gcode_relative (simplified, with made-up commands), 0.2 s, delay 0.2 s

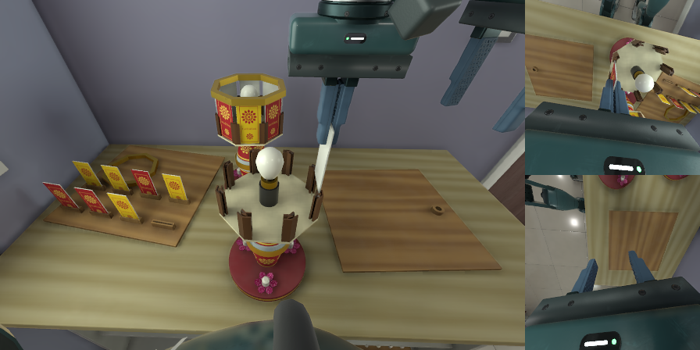R 382 -211 372, 0 1 -100, 93 37 0, 56. L 366 -45 337, -1 0 -100, -5 100 0, 1. Base. Head 6 41. Camera 113 9 482, 75 8 -66, 11 -99 0

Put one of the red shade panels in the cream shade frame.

T2 G91 G1 X0.0 Y0.0 Z-4.1 A0.0 B0.0 C0.0 S0.0
